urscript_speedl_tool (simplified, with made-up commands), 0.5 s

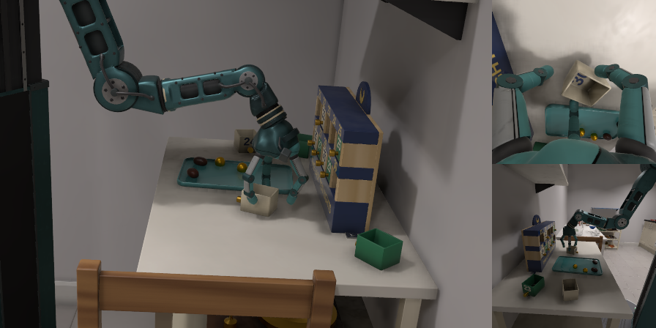R 90 540 1285, -2 100 1, -93 -2 37, 74, tips 0 -45 152, 39 23 152, -40 23 152. Base. Camera 583, 2 35 94, 100 -7 0

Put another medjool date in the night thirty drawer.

speedl(in_tool([-0.003, 0.007, -0.063, 0.00, 0.00, 0.00]), a=5)
rq_move(127)
set_thumb([0.000, 0.000, 0.000])
set_index([0.000, 0.000, 0.000])
set_middle([0.000, 0.000, 0.000])
set_base([0.000, 0.000, 0.000])
